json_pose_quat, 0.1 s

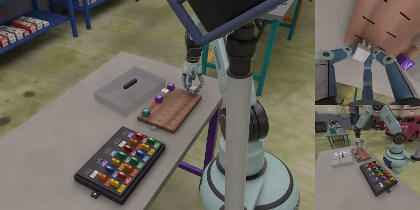R 323 -369 44, 0 2 -100, 100 -1 0, 14, tips 0 -34 145, 4 3 146, -4 3 146. Base. Camera -170 766 904, 40 -68 -62, -86 -51 0
{"arm": {"position": [0.323, -0.369, 0.044], "rotation": [0.006, -0.712, -0.702, -0.008], "gripper": 0.014, "thumb": [0.000, -0.034, 0.145], "index": [0.004, 0.003, 0.146], "middle": [-0.004, 0.003, 0.146]}, "base": [0.000, 0.000, 0.000]}

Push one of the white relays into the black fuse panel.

{"arm": {"position": [0.324, -0.371, 0.043], "rotation": [0.010, -0.702, -0.711, -0.034], "gripper": 0.044, "thumb": [0.000, 0.005, 0.124], "index": [-0.036, -0.021, 0.094], "middle": [0.036, -0.021, 0.094]}}
